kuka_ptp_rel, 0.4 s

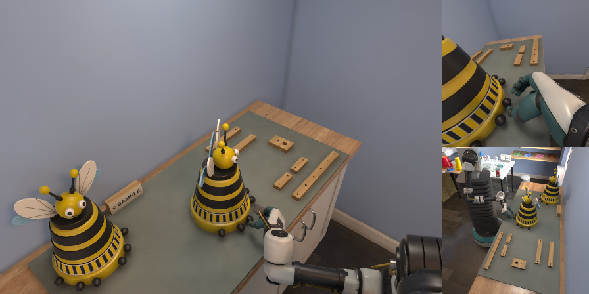R joints -16 26 105 -32 -78 146, 359 -500 61, 67 -31 -68, -41 -91 0, 30, tips 15 24 124, 24 69 125, 7 70 125, -10 41 63, -22 39 58. Torso joints 441. Base. Camera 221 181 928, 28 -72 -63, -94 -35 -1

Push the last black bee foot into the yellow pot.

PTP_REL {A1 -1.06, A2 -0.23, A3 2.47, A4 -1.16, A5 -1.60, A6 -0.63}
GRIP(42.0)
SET_thumb({thumb_x 0.1, thumb_y -10.1, thumb_z 0.0})
SET_index({index_x 0.0, index_y 9.9, index_z 0.0})
SET_middle({middle_x 0.0, middle_y 9.9, middle_z 0.0})
SET_ring({ring_x 0.0, ring_y 0.0, ring_z 2.2})
